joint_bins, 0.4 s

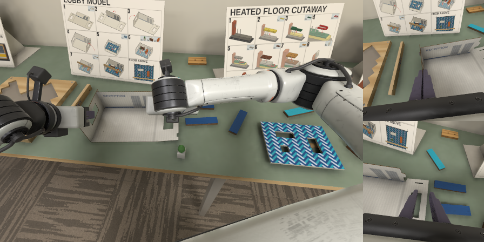R joints 74 25 -87 112 -140 98 97, 517 -98 33, 57 -15 -81, -26 -97 0, 34. L joints 48 47 -52 122 -143 77 45, 546 169 65, 66 -16 -73, -26 -97 -2, 1. Torso joints 289. Base. Camera 143 -20 452, 61 -17 -78, -26 -96 0

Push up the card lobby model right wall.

124 124 125 122 123 124 129 68 128 128 128 128 128 128 128 0 128 128 128 128
